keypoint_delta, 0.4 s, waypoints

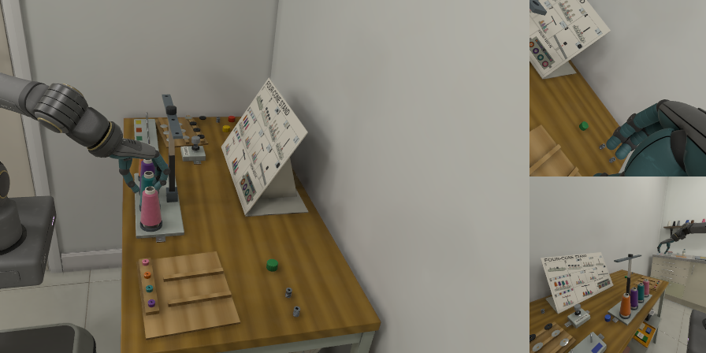R -179 493 766, 12 99 5, 90 -13 42, 26, tips 13 20 104, 18 59 106, 4 59 105. Base. Camera 780, 5 51 86, 100 -10 0

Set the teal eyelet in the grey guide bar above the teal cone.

R509671504477498486483506495t500500500i500500499m500500500 B500500500
